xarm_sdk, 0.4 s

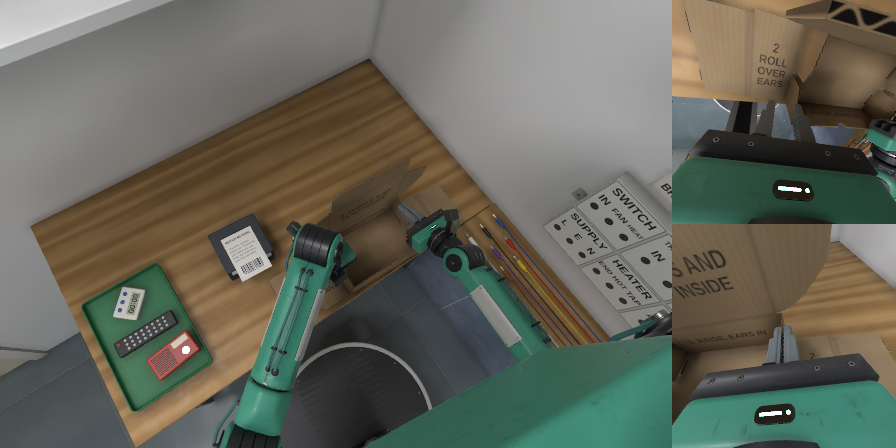R 496 -281 915, 91 15 -39, 16 -99 -1, 2. L 403 -42 945, -13 -20 -97, 18 -97 17, 26. Camera 241 116 1839, 29 -22 -93, -42 -90 8
right.set_servo_cartesian([496.2, -281.2, 914.8, -178.4, -66.9, 7.8])
right.set_gripper_position(15)
left.set_servo_cartesian([402.5, -41.9, 944.7, 169.9, 9.1, 9.1])
left.set_gripper_position(202)

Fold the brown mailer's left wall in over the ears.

right.set_servo_cartesian([496.8, -280.6, 911.8, -172.5, -67.3, 2.4])
right.set_gripper_position(0)
left.set_servo_cartesian([399.2, 45.9, 951.8, 155.4, 4.7, 8.9])
left.set_gripper_position(78)
